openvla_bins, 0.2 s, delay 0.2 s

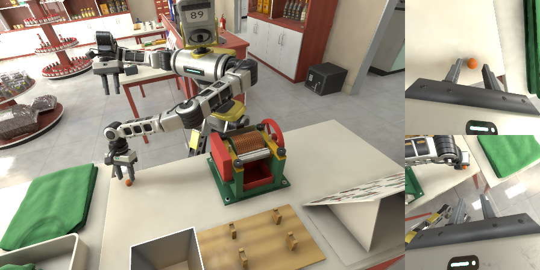R -382 -183 837, 8 98 16, -99 7 9, 35. L -315 175 819, 4 91 42, -96 -8 27, 47. Base. Camera 661, -11 -77 -63

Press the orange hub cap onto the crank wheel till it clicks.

128 128 128 128 128 128 80 128 133 132 128 128 128 108 128 128 128
